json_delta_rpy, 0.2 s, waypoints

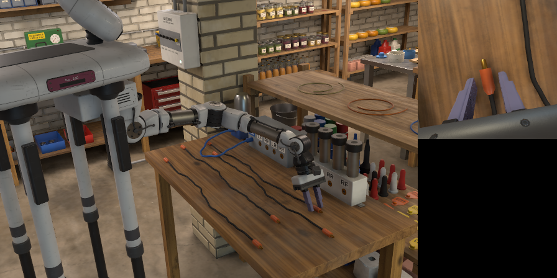R 668 -485 17, -8 -39 -92, -98 20 0, 33. Base. Camera -484 -1316 858, 59 71 -38, 75 -66 -6

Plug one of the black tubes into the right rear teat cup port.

{"arm": {"position": {"x": -1.4, "y": -2.5, "z": -3.1}, "rotation": {"roll": -0.2, "pitch": 0.3, "yaw": 0.6}, "grip": 0.01}, "base": {"forward": 0.1, "left": -0.3, "turn_left": 0.0}}
